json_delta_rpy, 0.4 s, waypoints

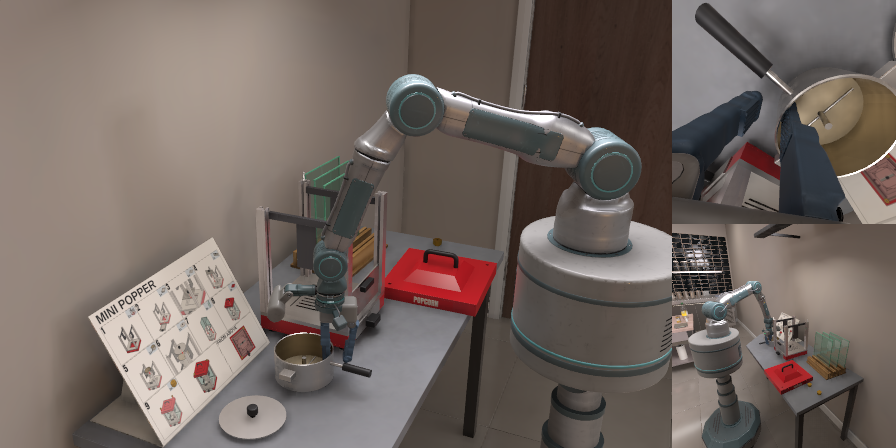R 458 363 53, 0 0 -100, 77 64 0, 28. Base. Camera -417 1404 959, 59 -71 -39, -77 -64 0

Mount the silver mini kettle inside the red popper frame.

{"arm": {"position": {"x": -0.2, "y": -0.5, "z": 0.1}, "rotation": {"roll": -0.1, "pitch": 0.1, "yaw": -0.5}, "grip": 0.00}, "base": {"forward": -0.1, "left": -0.1, "turn_left": 0.0}}
